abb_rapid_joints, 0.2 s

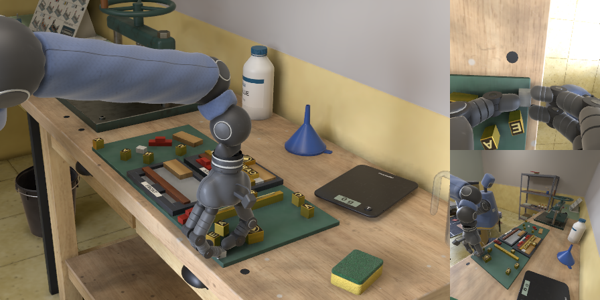R joints 25 137 -41 114 -70 37 -58, 300 -781 904, -8 4 -100, -86 50 9, 12, tips 0 -18 158, 15 16 160, -15 16 160. Torso joints 399. Base. Camera -680 -1281 1626, 81 41 -42, 45 -89 1
MoveAbsJ [24.8,137.1,-40.7,114.1,-70.4,37.4,-57.9], vmax, fine, tool0;
g_MoveTo 12.1;
Set_thumb [0.0,-18.4,158.4];
Set_index [15.2,16.3,159.8];
Set_middle [-15.2,16.2,160.1];
Set_torso [399.2];
Set_base [0.0,0.0,0.0];

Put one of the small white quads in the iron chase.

MoveAbsJ [24.7,137.3,-40.5,113.9,-70.5,37.6,-58.0], vmax, fine, tool0;
g_MoveTo 0.0;
Set_thumb [0.0,-14.4,156.8];
Set_index [15.2,13.8,159.0];
Set_middle [-15.2,13.2,159.1];
